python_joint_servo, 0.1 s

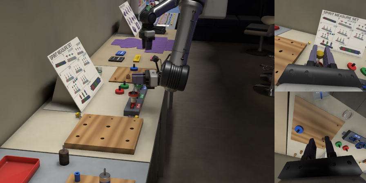R joints 11 74 -51 124 53 -69 14, 298 -380 189, 0 0 -100, -58 81 0, 28. L joints 10 32 -90 106 -76 -97 -75, 291 127 165, 98 18 -3, 18 -98 0, 20. Torso joints 605. Base. Camera 57 1659 701, 13 -92 -36, -99 -15 2
right.servo_j([0.199, 1.295, -0.884, 2.158, 0.931, -1.209, 0.241])
right.gripper.move(0.028)
left.servo_j([0.176, 0.550, -1.567, 1.854, -1.329, -1.687, -1.306])
left.gripper.move(0.020)
torso.move(0.605)
base.move(0.000, 0.000, 0.000)

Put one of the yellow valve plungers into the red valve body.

right.servo_j([0.199, 1.294, -0.884, 2.158, 0.932, -1.208, 0.240])
left.servo_j([0.171, 0.528, -1.570, 1.798, -1.357, -1.691, -1.271])
left.gripper.move(0.001)
